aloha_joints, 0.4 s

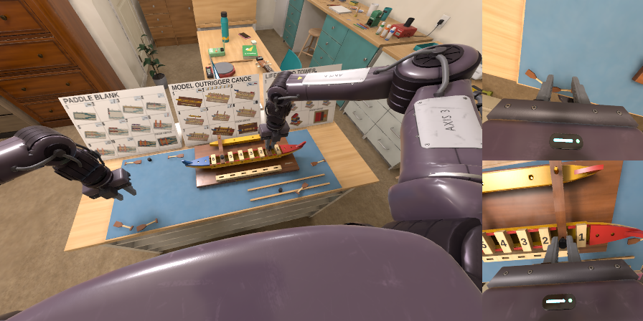R joints 101 37 -122 86 -65 10 -40, 533 -229 120, 0 0 -100, -1 -100 0, 15. L joints 103 70 -120 109 -71 -2 -38, 417 348 128, 0 0 -100, 24 -97 0, 34. Torso joints 785. Base. Camera 125 -13 682, 53 -11 -84, -20 -98 0
[1.806, 1.220, -2.102, 1.906, -1.247, -0.029, -0.666, 0.31, 1.756, 0.638, -2.134, 1.502, -1.126, 0.178, -0.694, 0.13, 0.785, 0.000, 0.000, 0.000]

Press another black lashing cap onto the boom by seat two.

[1.806, 1.220, -2.102, 1.906, -1.247, -0.029, -0.666, 0.31, 1.729, 0.630, -2.139, 1.485, -1.105, 0.165, -0.698, 0.00, 0.785, 0.000, 0.000, 0.000]
